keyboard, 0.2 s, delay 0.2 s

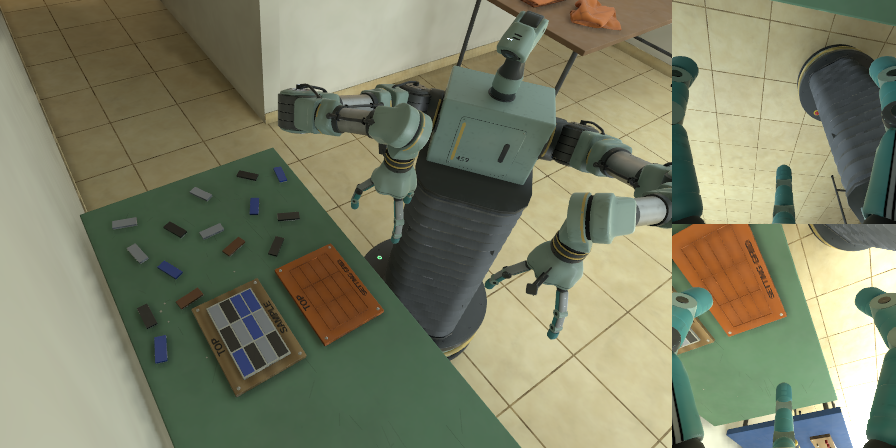R 174 762 687, 0 100 0, 95 0 -31, 127, tips 0 -71 147, 62 36 147, -62 36 147. L 449 753 479, 0 100 0, -96 0 29, 142, tips 0 82 147, 71 -41 147, -71 -41 147. Base. Camera 1830, 6 76 65, 100 -8 0

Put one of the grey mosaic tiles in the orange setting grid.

R> a25 f13 w7 e2 x27 thumb 0 4 0 index -6 -4 0 middle 6 -4 0
